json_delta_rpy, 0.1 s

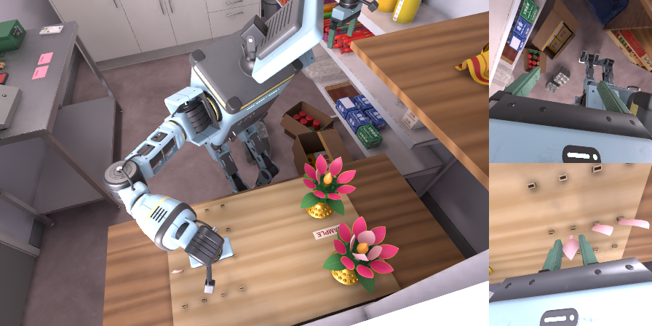R 467 -481 98, -15 7 -99, -41 -91 0, 32. L 213 362 341, 0 0 -100, 0 -100 0, 110. Base. Camera 737 -523 890, -49 34 -81, 65 76 -7

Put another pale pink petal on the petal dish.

{"right": {"position": {"x": 6.1, "y": 19.6, "z": 14.1}, "rotation": {"roll": 0.1, "pitch": -0.1, "yaw": 2.6}, "grip": 0.26}}
